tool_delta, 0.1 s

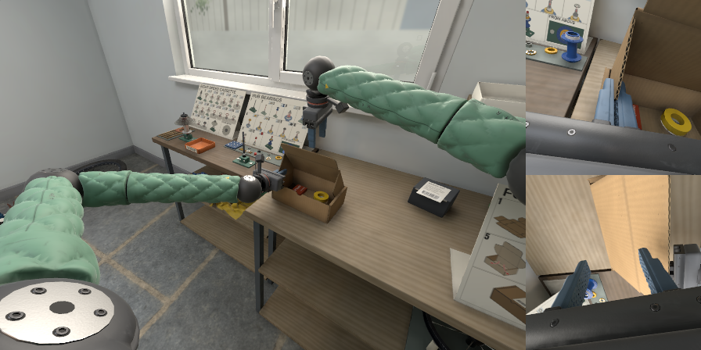R 181 301 718, 13 98 15, -59 20 -78, 62. L 77 460 770, 60 15 79, 80 -2 -60, 2. Base. Camera 1326, 0 52 85, 100 0 0

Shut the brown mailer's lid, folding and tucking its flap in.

R492524523497498502500 L498500501500498500498 B500500500
